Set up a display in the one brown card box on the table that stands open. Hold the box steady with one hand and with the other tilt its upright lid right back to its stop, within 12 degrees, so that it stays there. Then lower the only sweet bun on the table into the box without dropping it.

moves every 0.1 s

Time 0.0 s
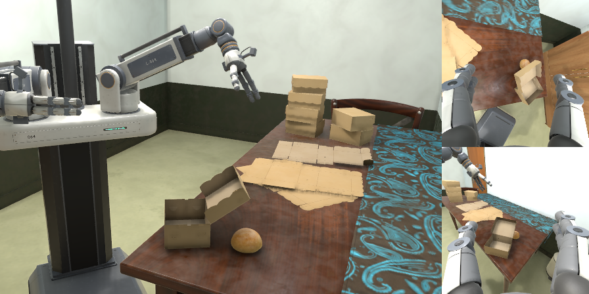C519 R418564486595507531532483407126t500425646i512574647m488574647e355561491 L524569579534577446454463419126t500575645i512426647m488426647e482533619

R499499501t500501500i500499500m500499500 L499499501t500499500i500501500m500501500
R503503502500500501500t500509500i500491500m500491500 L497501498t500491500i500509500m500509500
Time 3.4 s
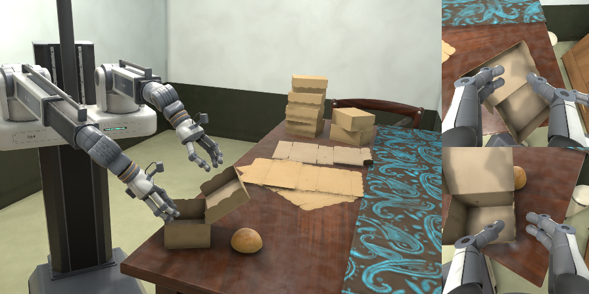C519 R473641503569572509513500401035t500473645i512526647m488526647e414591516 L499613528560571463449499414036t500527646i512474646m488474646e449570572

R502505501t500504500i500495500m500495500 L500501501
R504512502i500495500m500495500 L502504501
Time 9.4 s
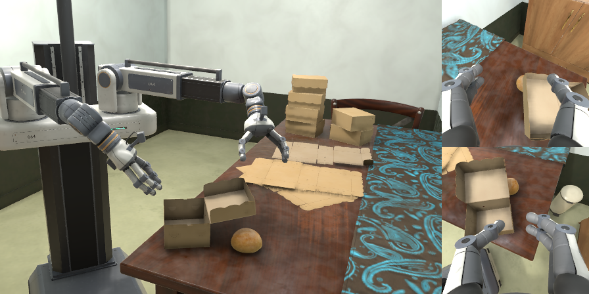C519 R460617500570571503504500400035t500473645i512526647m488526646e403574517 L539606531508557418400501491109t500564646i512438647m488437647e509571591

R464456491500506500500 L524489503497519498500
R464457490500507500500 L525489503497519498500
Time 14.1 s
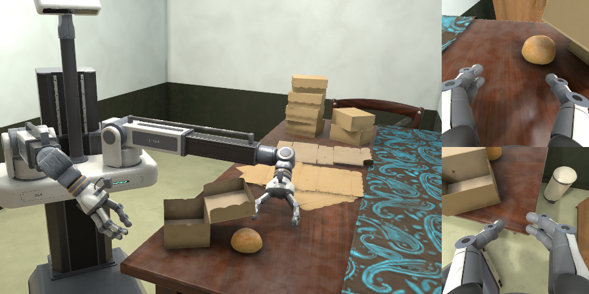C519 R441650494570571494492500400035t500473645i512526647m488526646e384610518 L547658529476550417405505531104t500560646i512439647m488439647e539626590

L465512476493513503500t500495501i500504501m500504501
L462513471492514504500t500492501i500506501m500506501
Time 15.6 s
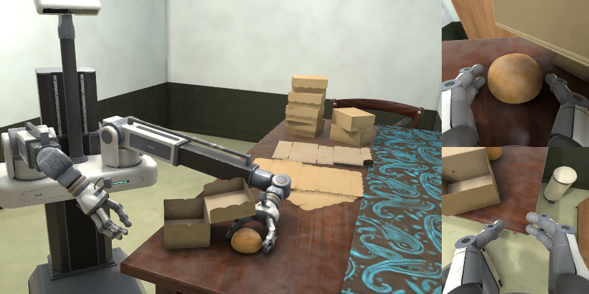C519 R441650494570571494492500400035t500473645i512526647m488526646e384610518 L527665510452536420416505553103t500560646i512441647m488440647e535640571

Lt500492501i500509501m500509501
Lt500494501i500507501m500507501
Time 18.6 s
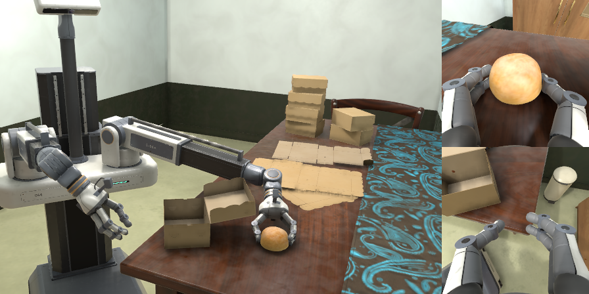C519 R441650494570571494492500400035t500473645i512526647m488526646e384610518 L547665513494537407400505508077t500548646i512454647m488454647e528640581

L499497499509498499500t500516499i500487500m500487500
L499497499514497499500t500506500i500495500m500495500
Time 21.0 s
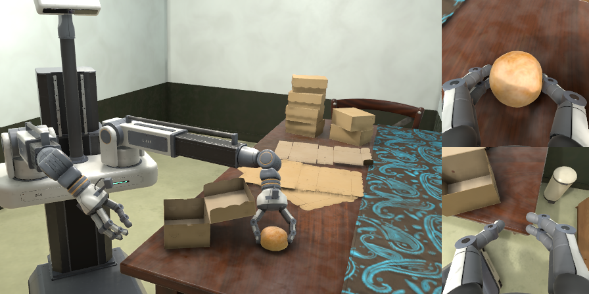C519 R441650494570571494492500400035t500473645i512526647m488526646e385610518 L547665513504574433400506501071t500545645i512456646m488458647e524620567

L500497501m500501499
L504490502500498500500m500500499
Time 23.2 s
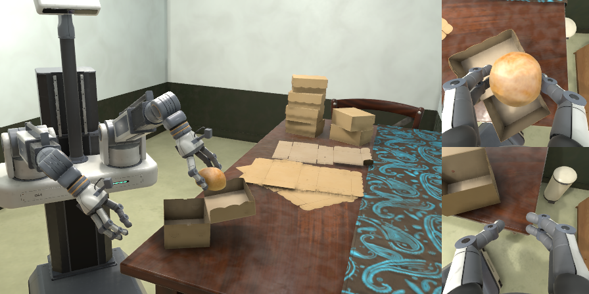C519 R441650494570571494492500400035t500473645i512526647m488526646e385610518 L495622520555582484467503406071t500545645i512457647m488456647e454582552

L450517506502481502500
L460522508501483502500
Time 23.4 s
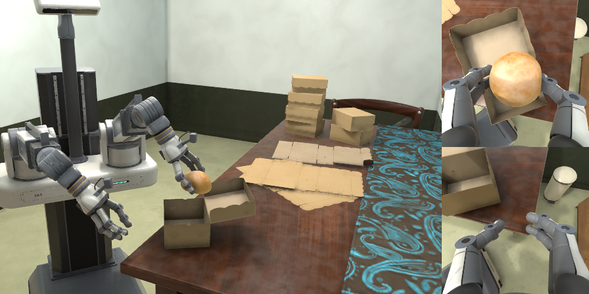C519 R441650494570571494492500400035t500473645i512526647m488526646e385610518 L485627522556583492480504402071t500545645i512457647m488456647e445585549

L471525509501486502500
L483523509501491501500
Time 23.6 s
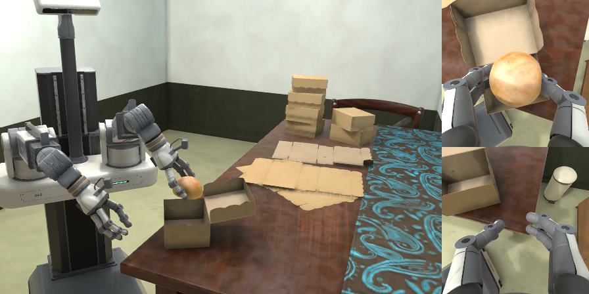C519 R441650494570571494492500400035t500473645i512526647m488526646e385610518 L480632524555583498489505401071t500545645i512457647m488456647e440589548

L492517507501495501500
L498508504
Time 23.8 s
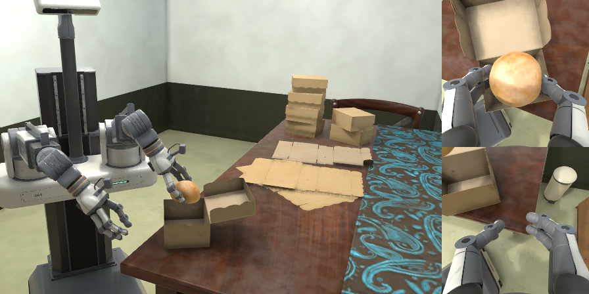C519 R441650494570571494492500400035t500473645i512526647m488526646e385610518 L479636525555584500492505400071t500545645i512457647m488456647e438592548

hold
L500499501
hold
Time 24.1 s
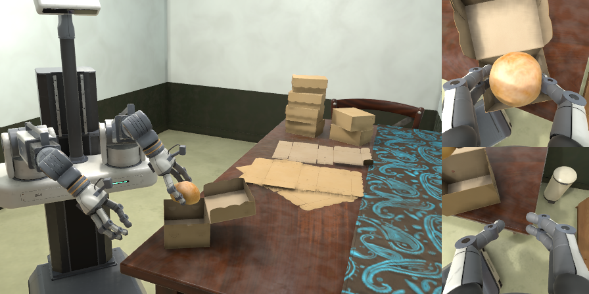C519 R441650494570571494492500400035t500473645i512526647m488526646e384610518 L479636525555584500492505400071t500545645i512457647m488456647e438593548

hold
hold
L499506501
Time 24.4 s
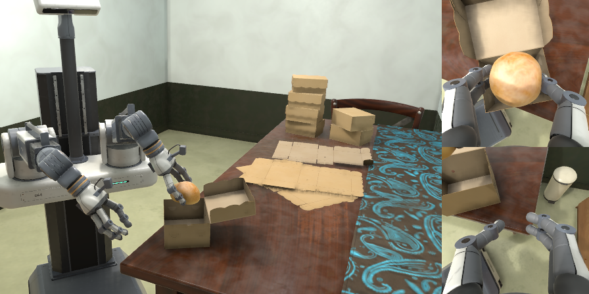C519 R441650494570571494492500400035t500473645i512526647m488526646e385610518 L479636525555584500492505400071t500545645i512457647m488456647e438593548

L498516502
L498529502
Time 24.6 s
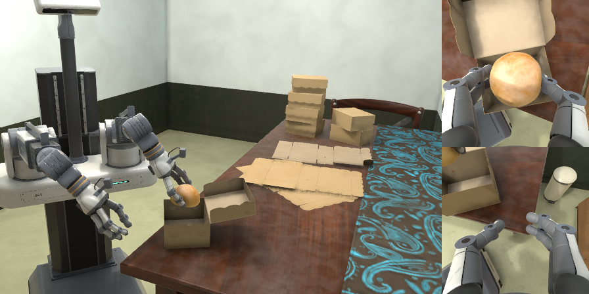C519 R441650494570571494492500400035t500473645i512526647m488526646e385610518 L479639525555584500492505400071t500545645i512457647m488456647e438596548

L500537502
L502540502
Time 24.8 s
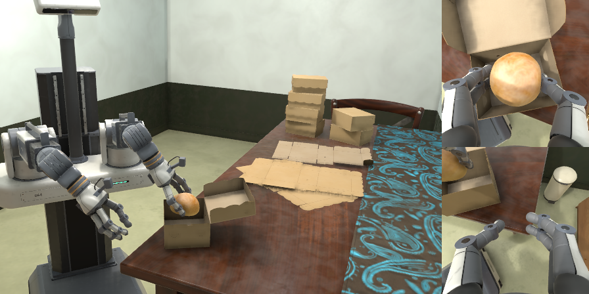C519 R441650494570571494492500400035t500473645i512526647m488526646e385610518 L479647526555584500492505401071t500545645i512457647m488456647e438602549

L503537502
L503530501
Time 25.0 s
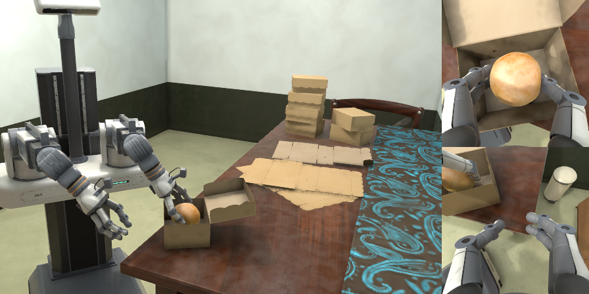C519 R441650494570571494492500400035t500473645i512526647m488526646e385610518 L480656526555584500492505401071t500545645i512457647m488456647e438609549

L502523501
L501516501
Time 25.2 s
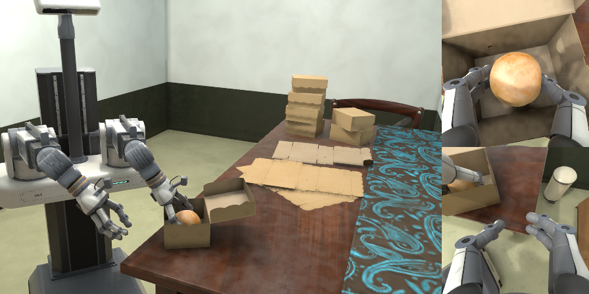C519 R441650494570571494492500400035t500473645i512526647m488526646e385610518 L480661526555584500492505400071t500545645i512457647m488456647e439613550

L500510501
L500504501
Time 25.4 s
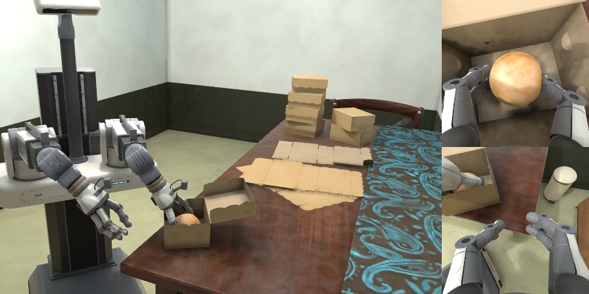C519 R441650494570571494492500400035t500473645i512526647m488526646e385610518 L481664526555584500492505400071t500545645i512457647m488456647e439615550

hold
hold
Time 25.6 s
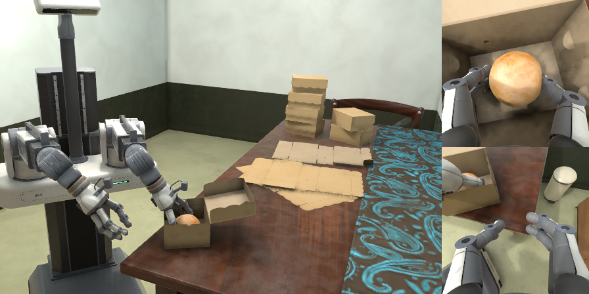C519 R441650494570571494492500400035t500473645i512526647m488526646e385610518 L481664526555584500492505400071t500545645i512457647m488456647e439616550

hold
Lt500509500i500490500m500491500
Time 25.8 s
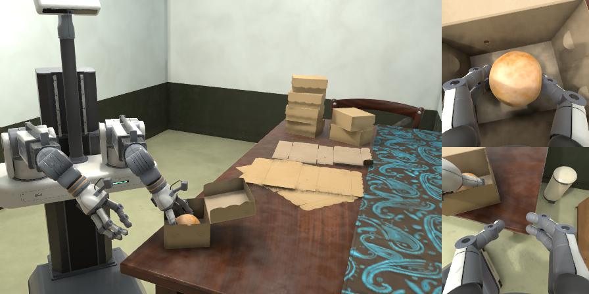C519 R441650494570571494492500400035t500473645i512526647m488526646e385610518 L481664526555584500492505400071t500545645i512457647m488456647e439616550

Lt500519499i500480499m500481499
Lt500521499i500480499
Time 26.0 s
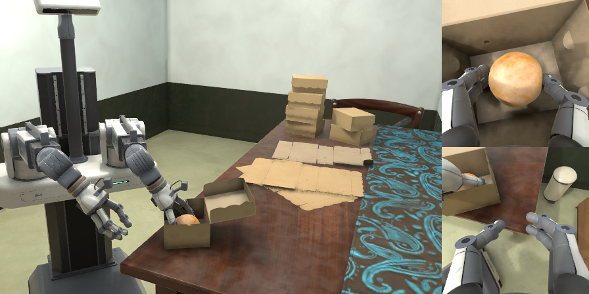C519 R441650494570571494492500400035t500473645i512526647m488526646e385610518 L481664526555584500492505400094t500556645i512445647m488445647e439616550

Lt500510499i500490499m500491499
Lt500501500i500499500
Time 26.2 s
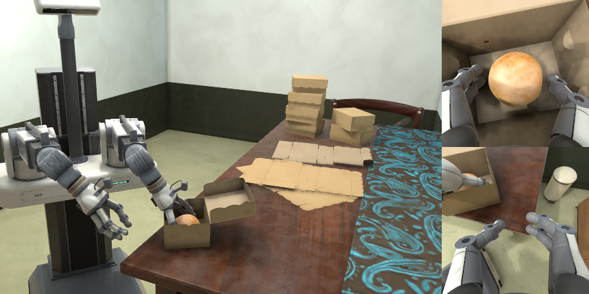C519 R441650494570571494492500400035t500473645i512526647m488526646e385610518 L481664526555584500492505400104t500561645i512439646m488440646e439616550

Lm500501500
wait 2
L499495500t500499500i500501500
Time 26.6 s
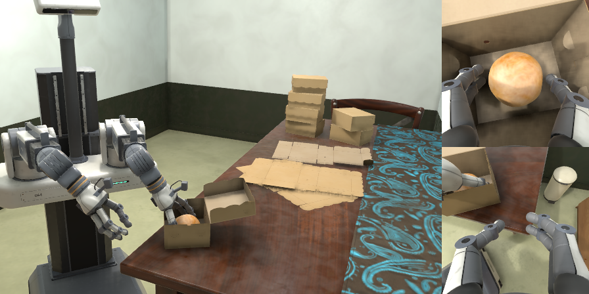C519 R441650494570571494492500400035t500473645i512526647m488526646e385610518 L481664526555584500492505400104t500561645i512440646m488440646e439616550

L499487500
L497475500499500499500
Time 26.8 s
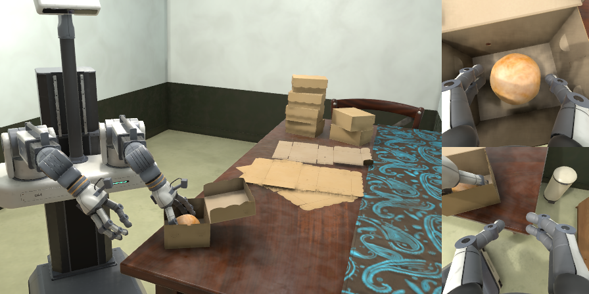C519 R441650494570571494492500400035t500473645i512526647m488526646e385610518 L480661526555584500492505400103t500560645i512440646m488440646e439614550

L495463500499500498500
L492455500499500497500
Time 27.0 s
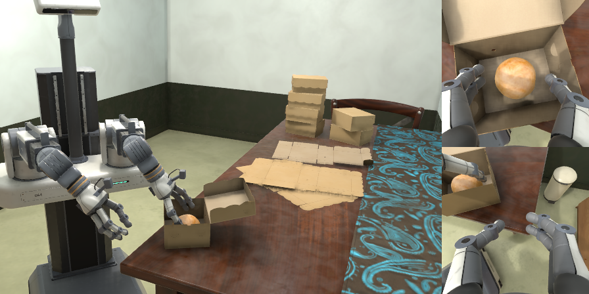C519 R441650494570571494492500400035t500473645i512526647m488526646e385610518 L479653526556583499492504400102t500560645i512440646m488440646e438609550

L489451499498500496500
L485451498498500495500
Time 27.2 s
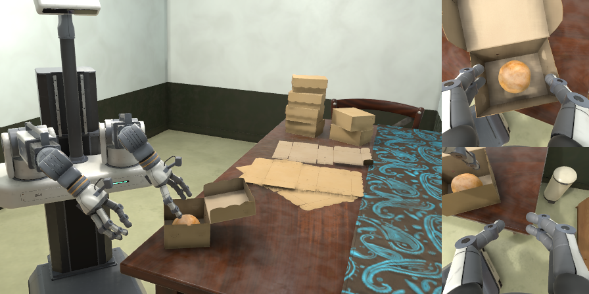C519 R441650494570571494492500400035t500473645i512526647m488526646e385610518 L477642525559581497492503400102t500560645i512440646m488440646e435601550

L483452498498500494500
L481457497498500494500
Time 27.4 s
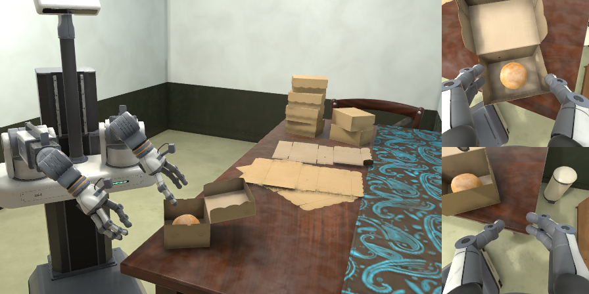C519 R441650494570571494492500400035t500473645i512526647m488526646e385610518 L473633525562578496492502400102t500560645i512441646m488440646e431594550

L481463498498500495500
L484472499498500495500
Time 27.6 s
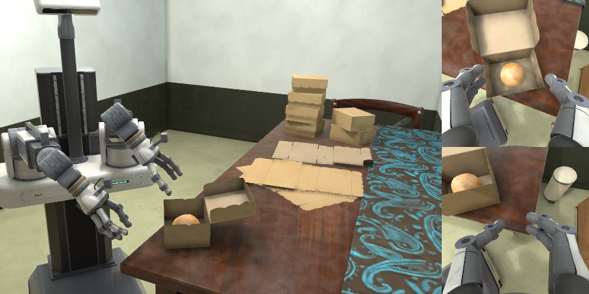C519 R441650494570571494492500400035t500473645i512526647m488526646e385610518 L469626524564576495492501400102t500560645i512441646m488440646e426589550

L488481499498500496500
L493489499
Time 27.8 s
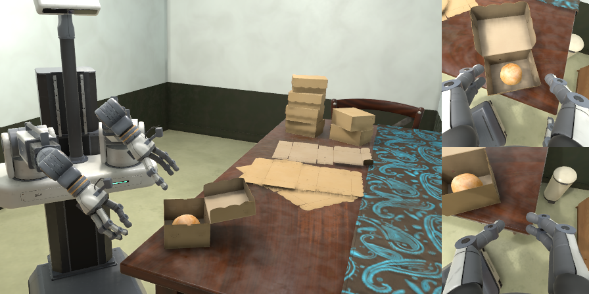C519 R441650494570571494492500400035t500473645i512526647m488526646e385610518 L467622524566575494492500400102t500560645i512441646m488440646e423587550

L497494500
hold
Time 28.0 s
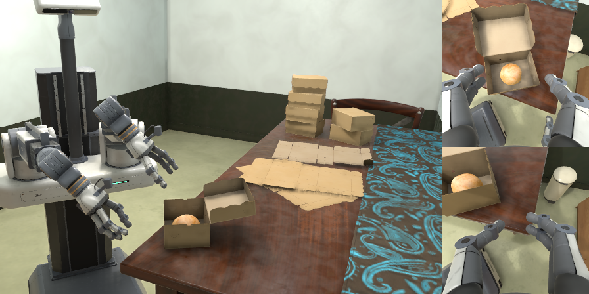C519 R441650494570571494492500400035t500473645i512526647m488526646e385610518 L467622524567574494492500400102t500560645i512441646m488440646e422586550

L500499501
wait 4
L500500501
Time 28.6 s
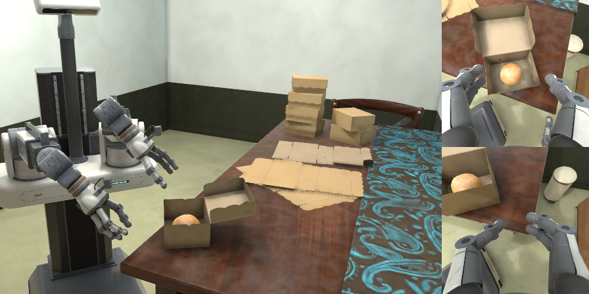C519 R441650494570571494492500400035t500473645i512526647m488526646e385610518 L467622524567574494492500400102t500560645i512441646m488440646e422586550

hold
L500499500
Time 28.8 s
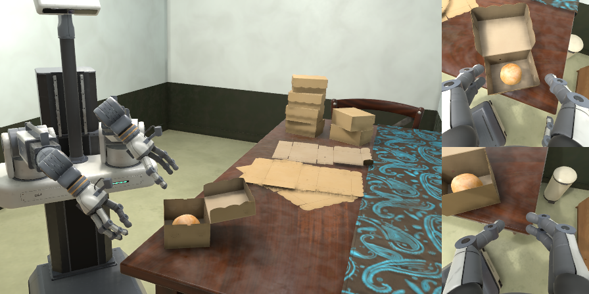C519 R441650494570571494492500400035t500473645i512526647m488526646e385610518 L467622524567574494492500400102t500560645i512441646m488440646e423586550

hold
hold
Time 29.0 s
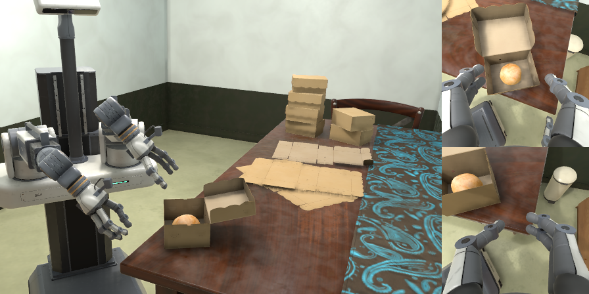C519 R441650494570571494492500400035t500473645i512526647m488526646e385610518 L467622524567574494492500400102t500560645i512441646m488440646e423586550

hold
hold
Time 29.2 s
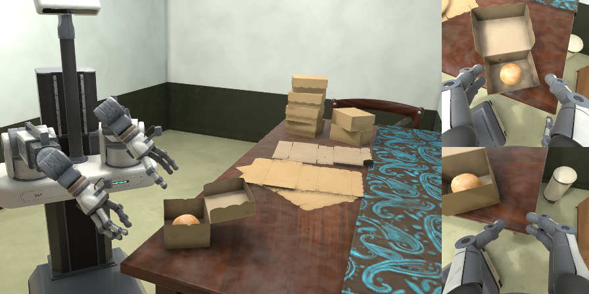C519 R441650494570571494492500400035t500473645i512526647m488526646e385610518 L467622524567574494492500400102t500560645i512441646m488440646e423586550

hold
hold
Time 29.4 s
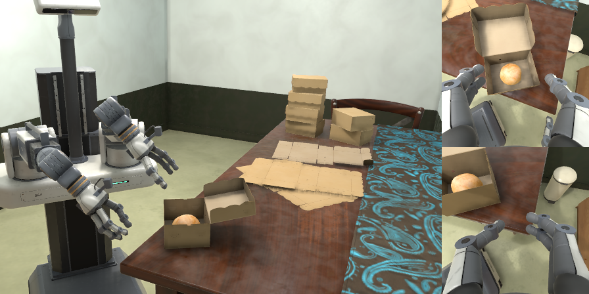C519 R441650494570571494492500400035t500473645i512526647m488526646e385610518 L467622524567574494492500400102t500560645i512441646m488440646e423586550

hold
hold
